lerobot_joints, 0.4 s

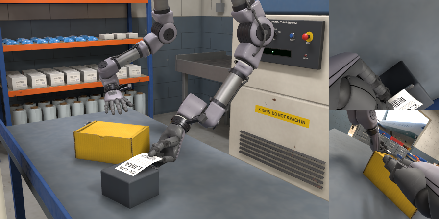R joints -20 15 85 79 -75 -100, 195 -179 62, -6 41 -91, 22 90 38, 29, tips 55 104 75, 30 143 97, 5 153 102, -20 145 98, -44 122 85. L joints -34 4 72 -120 -22 -38, 249 312 90, 91 41 0, 0 0 100, 0, tips 15 -41 124, 21 -51 126, 5 -52 124, -12 -43 57, -28 -40 52. Torso joints 704. Base. Camera 608 1289 505, -36 -90 -26, -93 38 -1
{"right_j1.pos": -20.0, "right_j2.pos": 15.1, "right_j3.pos": 85.0, "right_j4.pos": 79.5, "right_j5.pos": -74.8, "right_j6.pos": -100.5, "right_grip.pos": 31, "right_thumb_x.pos": 55.5, "right_thumb_y.pos": 103.7, "right_thumb_z.pos": 74.6, "right_index_x.pos": 30.3, "right_index_y.pos": 143.0, "right_index_z.pos": 96.6, "right_middle_x.pos": 5.0, "right_middle_y.pos": 153.0, "right_middle_z.pos": 101.9, "right_ring_x.pos": -20.1, "right_ring_y.pos": 144.7, "right_ring_z.pos": 97.7, "right_little_x.pos": -44.3, "right_little_y.pos": 121.9, "right_little_z.pos": 84.9, "left_j1.pos": -34.5, "left_j2.pos": 3.9, "left_j3.pos": 72.2, "left_j4.pos": -120.4, "left_j5.pos": -21.5, "left_j6.pos": -38.3, "left_grip.pos": 0, "left_thumb_x.pos": 14.7, "left_thumb_y.pos": -41.1, "left_thumb_z.pos": 124.4, "left_index_x.pos": 20.8, "left_index_y.pos": -51.3, "left_index_z.pos": 125.8, "left_middle_x.pos": 5.0, "left_middle_y.pos": -52.3, "left_middle_z.pos": 124.2, "left_ring_x.pos": -11.8, "left_ring_y.pos": -43.2, "left_ring_z.pos": 56.6, "left_little_x.pos": -27.7, "left_little_y.pos": -39.8, "left_little_z.pos": 51.6, "t1.pos": 704.3, "forward.pos": 0.0, "left.pos": 0.0, "turn_left.pos": 0.0}

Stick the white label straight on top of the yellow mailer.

{"right_j1.pos": -20.0, "right_j2.pos": 15.1, "right_j3.pos": 85.1, "right_j4.pos": 79.5, "right_j5.pos": -74.7, "right_j6.pos": -100.4, "right_grip.pos": 31, "right_thumb_x.pos": 55.4, "right_thumb_y.pos": 103.7, "right_thumb_z.pos": 74.6, "right_index_x.pos": 30.2, "right_index_y.pos": 143.6, "right_index_z.pos": 96.5, "right_middle_x.pos": 5.0, "right_middle_y.pos": 153.0, "right_middle_z.pos": 101.8, "right_ring_x.pos": -20.4, "right_ring_y.pos": 144.6, "right_ring_z.pos": 97.8, "right_little_x.pos": -44.6, "right_little_y.pos": 121.9, "right_little_z.pos": 84.8, "left_j1.pos": -41.0, "left_j2.pos": 2.1, "left_j3.pos": 81.3, "left_j4.pos": -115.7, "left_j5.pos": -21.1, "left_j6.pos": -45.2, "left_grip.pos": 0, "left_thumb_x.pos": 16.9, "left_thumb_y.pos": -56.1, "left_thumb_z.pos": 118.8, "left_index_x.pos": 19.8, "left_index_y.pos": -41.7, "left_index_z.pos": 122.1, "left_middle_x.pos": 5.0, "left_middle_y.pos": -48.9, "left_middle_z.pos": 122.3, "left_ring_x.pos": -11.7, "left_ring_y.pos": -43.2, "left_ring_z.pos": 56.5, "left_little_x.pos": -27.4, "left_little_y.pos": -39.9, "left_little_z.pos": 51.6, "t1.pos": 704.3, "forward.pos": 0.0, "left.pos": 0.0, "turn_left.pos": 0.0}
